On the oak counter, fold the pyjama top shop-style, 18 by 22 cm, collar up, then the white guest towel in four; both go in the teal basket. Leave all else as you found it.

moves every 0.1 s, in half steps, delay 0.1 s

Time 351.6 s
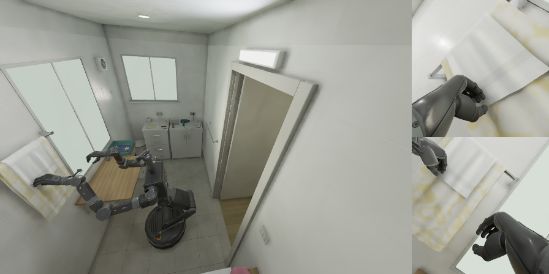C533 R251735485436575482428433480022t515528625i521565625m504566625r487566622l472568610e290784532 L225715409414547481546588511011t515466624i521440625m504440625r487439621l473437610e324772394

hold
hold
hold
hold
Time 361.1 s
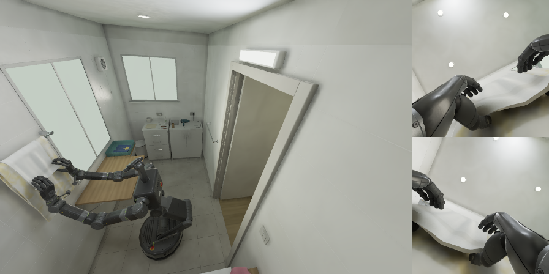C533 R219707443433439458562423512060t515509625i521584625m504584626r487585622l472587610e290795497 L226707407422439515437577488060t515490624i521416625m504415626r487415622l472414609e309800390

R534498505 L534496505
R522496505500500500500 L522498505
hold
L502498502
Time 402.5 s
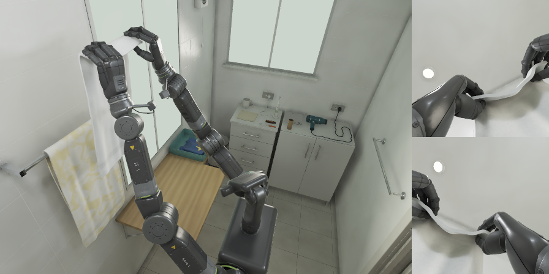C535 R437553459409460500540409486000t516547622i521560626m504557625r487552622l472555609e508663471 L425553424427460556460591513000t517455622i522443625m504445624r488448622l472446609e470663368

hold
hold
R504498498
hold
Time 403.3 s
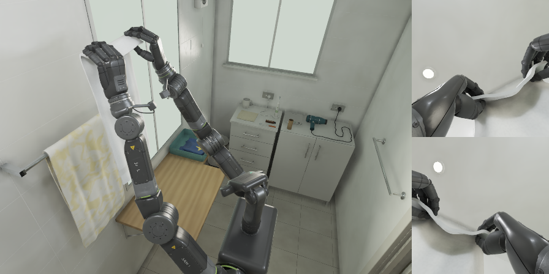C535 R438553459409460500540409486000t516547622i521560626m504557625r487552622l472555609e508663471 L426553424427460556460591513000t517455622i522443625m504445624r488448622l472446609e470663368

hold
hold
hold
hold
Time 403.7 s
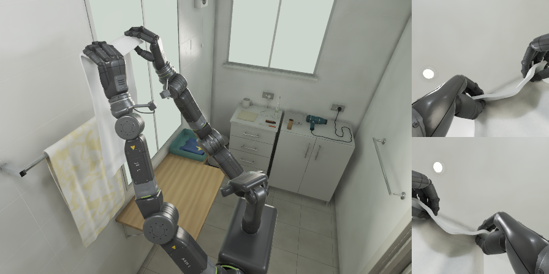C535 R438553459409459500540409486000t516547622i521560626m504557625r487552622l472555609e508663471 L426553424427460556460591513000t517455622i522443625m504445624r488448622l472446609e470663368

hold
hold
hold
hold
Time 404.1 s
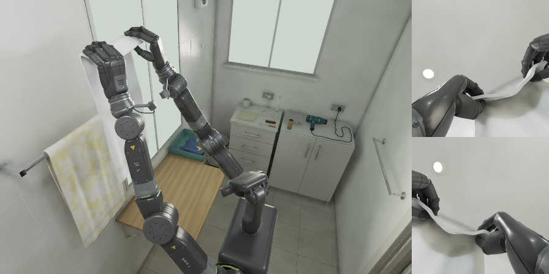C535 R438553459409460500540409486000t516547622i521560626m504557625r487552622l472555609e508663471 L426553424427460556460591513000t517455622i522443625m504445624r488448622l472446609e470663368

hold
hold
hold
hold
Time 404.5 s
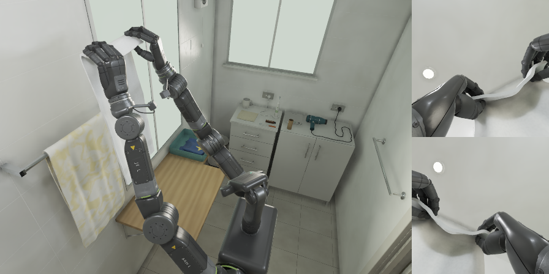C535 R438553459409459500540409486000t516547622i521560626m504557625r487552622l472555609e508663471 L426553424427460556460591513000t517455622i522443625m504445624r488448622l472446609e470663368

hold
hold
hold
hold
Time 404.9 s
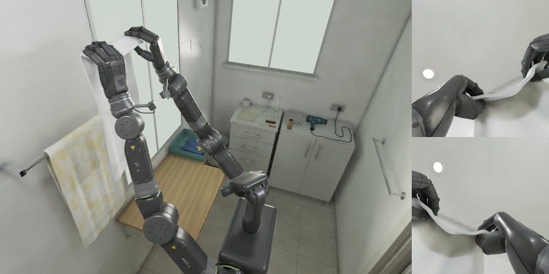C535 R438553459409460500540409486000t516547622i521560626m504557625r487552622l472555609e508663471 L426553424427460556460591513000t517455622i522443625m504445624r488448622l472446609e470663368

hold
hold
hold
hold
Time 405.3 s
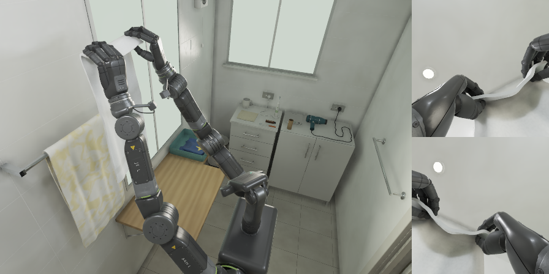C535 R438553459409460500540409486000t516547622i521560626m504557625r487552622l472555609e508663471 L426553424427460556460591513000t517455622i522443625m504445624r488448622l472446609e470663368

hold
hold
hold
hold
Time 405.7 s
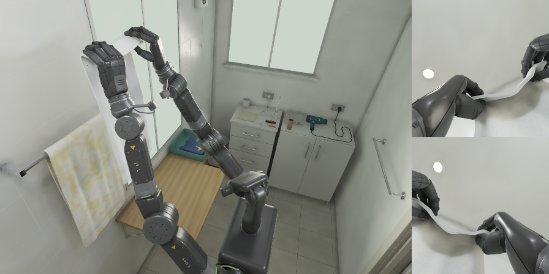C535 R438553459409460500540409486000t516547622i521560626m504557625r487552622l472555609e508663471 L426553424427460556460591513000t517455622i522443625m504445624r488448622l472446609e470663368

hold
hold
hold
hold
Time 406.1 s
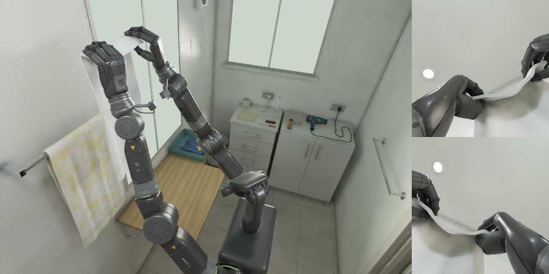C535 R438553459409460500540409486000t516547622i521560626m504557625r487552622l472555609e508663471 L426553424427460556460591513000t517455622i522443625m504445624r488448622l472446609e470663368

hold
hold
hold
hold
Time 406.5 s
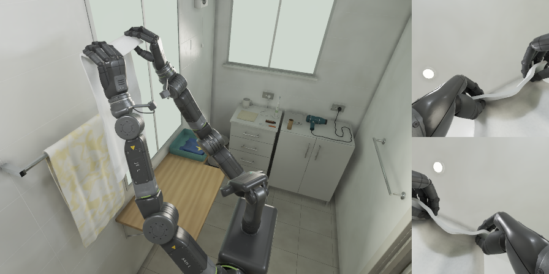C535 R438553459409459500540409486000t516547622i521560626m504557625r487552622l472555609e508663471 L426553424427460556460591513000t517455622i522443625m504445624r488448622l472446609e470663368

hold
hold
hold
hold
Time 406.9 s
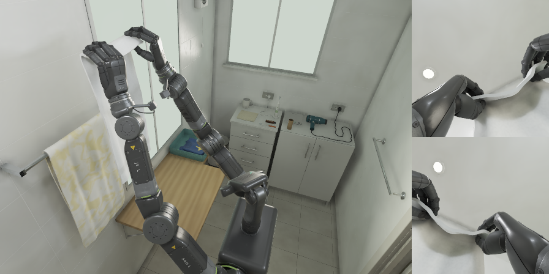C535 R438553459409459500540409486000t516547622i521560626m504557625r487552622l472555609e508663471 L426553424427460556460591513000t517455622i522443625m504445624r488448622l472446609e470663368

hold
hold
hold
hold
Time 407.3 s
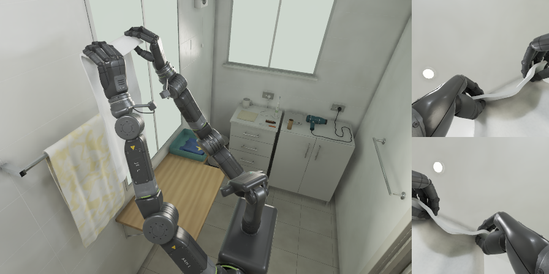C535 R438553459409460500540409486000t516547622i521560626m504557625r487552622l472555609e508663471 L426553424427460556460591513000t517455622i522443625m504445624r488448622l472446609e470663368

hold
hold
hold
B500501495
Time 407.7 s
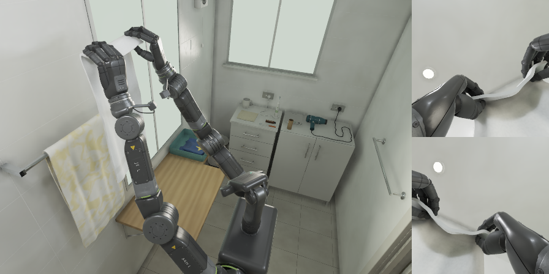C535 R438553459409460500540409486000t516547622i521560626m504557625r487552622l472555609e508663471 L426553424427460556460591513000t517455622i522443625m504445624r488448622l472446609e470663368

B501501487
B502502479
B502503471
B503504463
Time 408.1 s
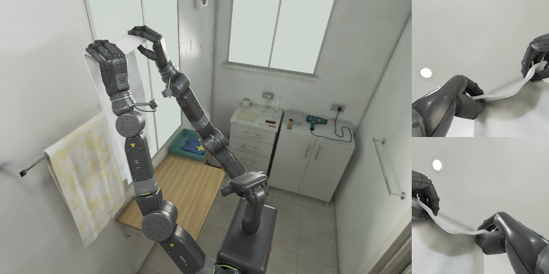C535 R440553463409459504540409484000t516547622i521560626m504557625r487552622l472555609e510663472 L427553429430460559460591515000t517455622i522443625m504445624r488448622l472446609e469663371

B504505455
B504506449
B505507441
B506507436
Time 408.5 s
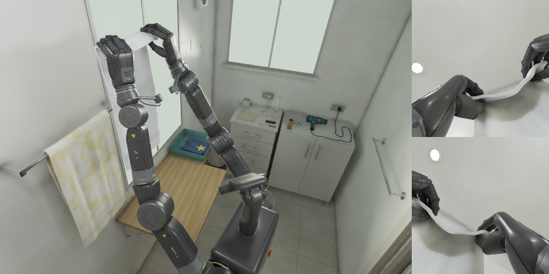C535 R449553475410460517537409479000t516547622i521560626m504557625r487552622l472555609e518663474 L430553444439460568463591521000t517455622i522443625m504445624r488448622l472446609e464663379

B506507432
B506508427
B506509422
B507509420
